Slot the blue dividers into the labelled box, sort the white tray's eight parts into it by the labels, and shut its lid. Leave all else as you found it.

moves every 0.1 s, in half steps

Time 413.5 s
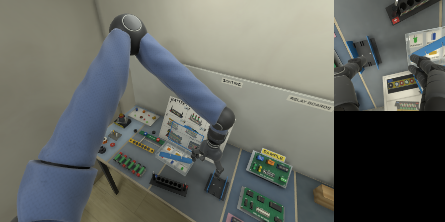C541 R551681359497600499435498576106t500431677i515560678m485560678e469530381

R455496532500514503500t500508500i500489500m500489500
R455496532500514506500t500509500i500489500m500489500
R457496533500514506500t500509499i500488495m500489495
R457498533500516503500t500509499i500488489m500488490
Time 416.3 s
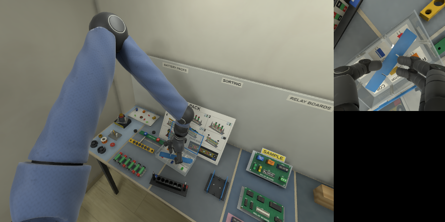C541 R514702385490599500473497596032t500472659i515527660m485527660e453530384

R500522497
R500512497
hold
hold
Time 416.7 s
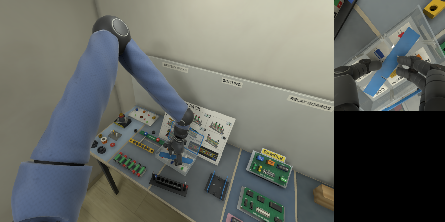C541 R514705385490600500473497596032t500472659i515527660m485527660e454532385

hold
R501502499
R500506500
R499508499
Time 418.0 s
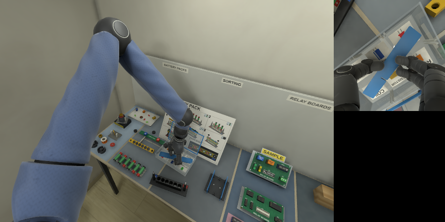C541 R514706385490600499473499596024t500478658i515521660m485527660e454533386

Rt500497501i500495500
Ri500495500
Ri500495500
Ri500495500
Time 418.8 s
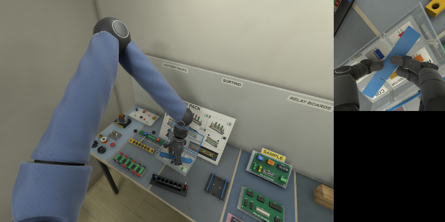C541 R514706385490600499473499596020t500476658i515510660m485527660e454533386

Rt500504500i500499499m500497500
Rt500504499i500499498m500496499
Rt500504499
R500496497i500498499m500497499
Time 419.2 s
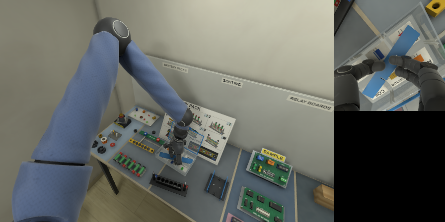C541 R514707385490600499473499596013t500480657i515508658m485524659e454533386

R500492497t500502500m500498500
R500488497i500498500
R500484497t500502500m500498500
R500480497t500504502i500500502m500496501
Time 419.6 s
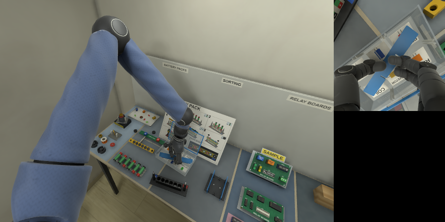C541 R514704385490600499473499596009t500482657i515506658m485521659e453532385

R499478499
R499476499t500504501m500496501e501488493
R500482497t500504500m500495500
Rt500504500m500495500
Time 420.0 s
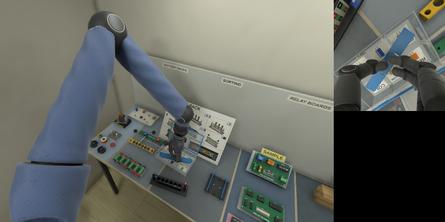C541 R514701385490600499473498596002t500487658i515507660m485516660e452529384

Rt500504500m500495500
Rt500498500i500507500m500498500
R500500497501500501500t500488500i500515500m500507500
R500502494504500504500t500483500i500519500m500513500
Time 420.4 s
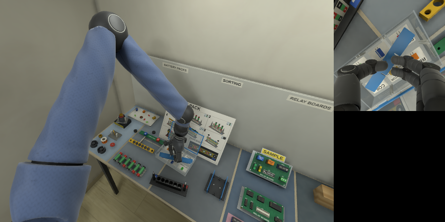C541 R514701385490599499473498596006t500485659i515513660m485515660e453529384

R501504493504500504500m500512500
R501506496t500493501
R499506499t500498500
R499506499
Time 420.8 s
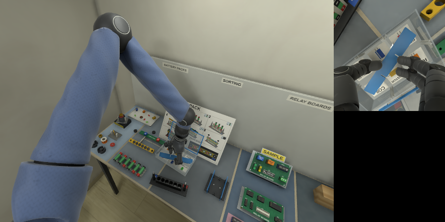C541 R514703385488599501473496596032t500472659i515526660m485526660e456530384

R500504497
R501504496
R501504496
R500504497
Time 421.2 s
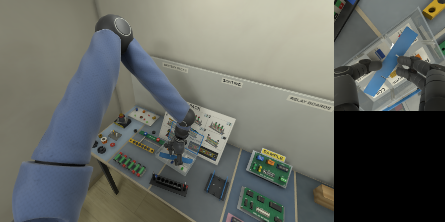C541 R514704384488599501473496596032t500472659i515527660m485526660e457531384

R499504499
R500502497
R500502497
R500502497
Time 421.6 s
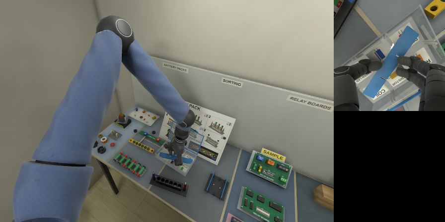C541 R514706384488599501473496596032t500472658i515527660m485526660e457532385

hold
hold
Rt500506500i500495500m500495500
hold
Ri500495500m500495500
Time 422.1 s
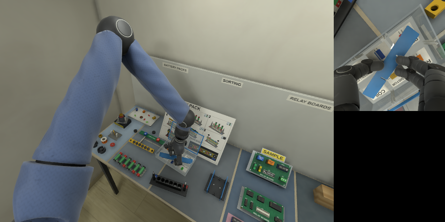C541 R514706384488599501473496596024t500477658i515523660m485523660e457532385

Rt500503500i500495500m500495500
R500498497i500495500m500495500
Rt500502500i500495500m500495500
Rt500503500i500495500m500495500
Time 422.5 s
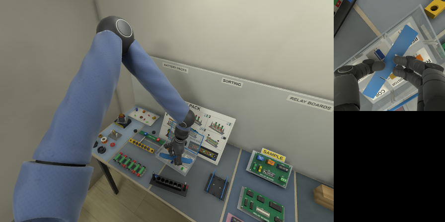C541 R514706384488599501473496596015t500480658i515517660m485518660e457532385

Ri500495500m500496501
Rt500504500i500495500m500496501
Rt500504500i500495500m500496501
Rt500504500i500495500m500495500
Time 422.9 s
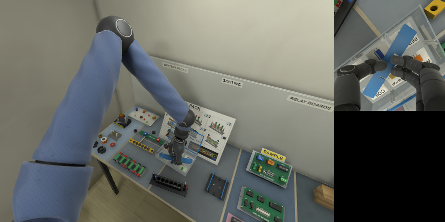C541 R514706385488599501473496596007t500484659i515512660m485514660e457532385

Rt500504500i500495500m500495500
Rt500504500m500496501
Rt500504500m500496501
Rt500504500
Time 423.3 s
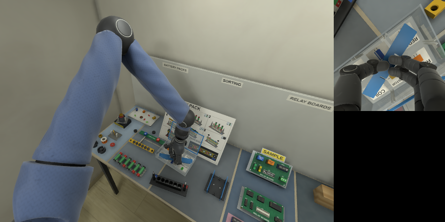C541 R514706384488599501473496596000t500489659i515507660m485507659e457532385

Rt500501499i500498499m500499500
Rt500504497i500495498m500497499
Rt500507495i500493496m500495497
hold
Rm500496498
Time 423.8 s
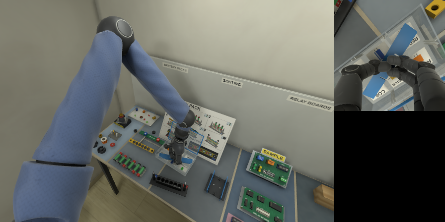C541 R514706384488599501473496596000t500492657i515504659m485505659e457532385

Rt500505498
Rt500501500i500499500m500499501
Rt500498501i500501501m500501501
Rt500499501m500501501
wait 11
R500492497t500499500i500501500m500502501
R500486497t500492501i500510501m500510502
R500484497500502497500t500482502i500520501m500514501
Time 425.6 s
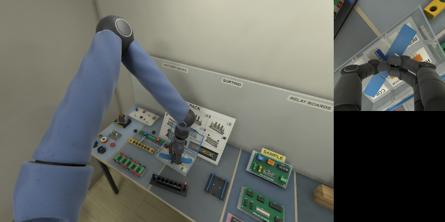C541 R514705384488599501473496596000t500491658i515506660m485506659e457531384

R503486497500504494500t500478501i500519500m500523500
R501490499500506494500i500517500
R501494499500506494500
R501498499499506493500
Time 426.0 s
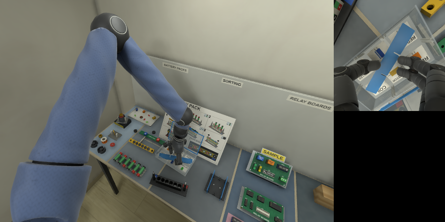C541 R514703385492600501476497597037t500469659i515527660m485528660e453530384

R501498499499504493500
R500498497500504494500
R501498496500506494500
R503498497499506493500
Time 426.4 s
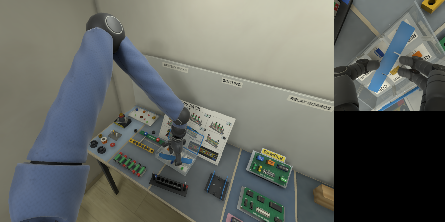C541 R515704385497600501481499598041t500467659i515531660m485531660e449530385

R503496500499504493500
R500496500
hold
hold
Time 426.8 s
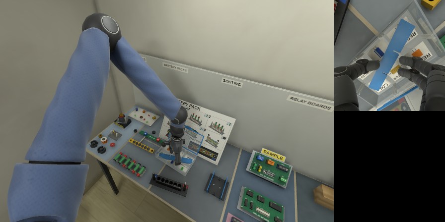C541 R515704385500600500482500598041t500467659i515531660m485531660e447530385

hold
hold
R499504496
R499508496
R500510497
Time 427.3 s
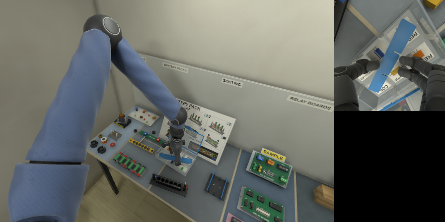C541 R515705385500600500482500598041t500467659i515531660m485531660e447531386

R501508499
R500508497
R500508497500502500500t500502499i500499499m500499500
Rt500504498i500497498m500498499
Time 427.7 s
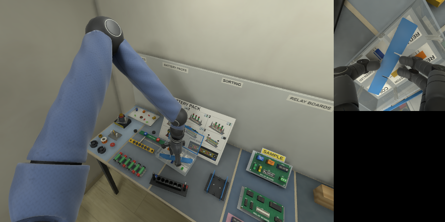C541 R515707385500600500482500598039t500469658i515530660m485529659e448533386

Ri500497499
R499502499t500501500i500494500m500496500
Rt500500501m500498501
Rt500501500
R496502496t500503499i500494499m500498500
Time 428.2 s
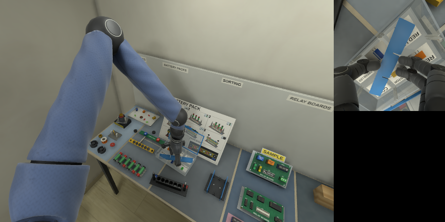C541 R515707385500600500483500598036t500469658i515529660m485526659e448533386

R496502496499502501500t500506497i500492498m500496499
R496502496
Rt500507497i500491498m500497499
Rt500507498
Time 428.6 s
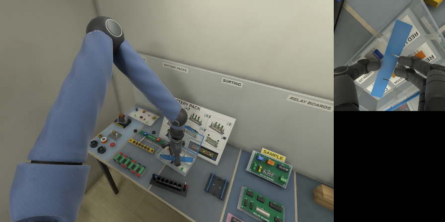C541 R515707385499600500483500599032t500470658i515527659m485522658e449533386

Rm500497499
hold
R499502496
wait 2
R499502496499498499500t500508497i500490498m500497499
R499502493
hold
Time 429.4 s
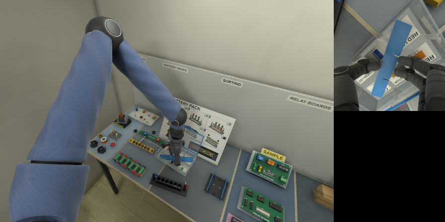C541 R515707385500600499484501599031t500470658i515527659m485521658e448533386

R499502496501498499500
R499502496
hold
hold
R500502497500498500500
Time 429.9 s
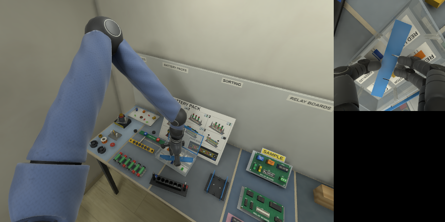C541 R515707384500600500483500599031t500470658i515527660m485521658e448533386

hold
hold
R500500497
hold
hold
